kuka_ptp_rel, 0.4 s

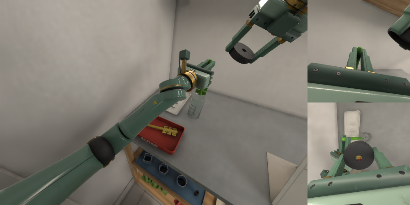R joints 147 45 -111 88 -88 92 -153, 561 -225 347, 36 27 -89, -17 -92 -35, 69. L joints 62 -6 -47 88 10 -33 -140, 625 -167 286, 71 -68 18, -69 -72 0, 12. Torso joints 264. Base. Camera 182 7 449, 77 7 -64, 9 -100 0

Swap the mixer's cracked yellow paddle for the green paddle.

R: GRIP(59.4)
L: PTP_REL {A1 -0.47, A2 0.10, A3 -0.16, A4 -0.29, A5 -0.67, A6 0.80, A7 0.01}
L: GRIP(0.0)
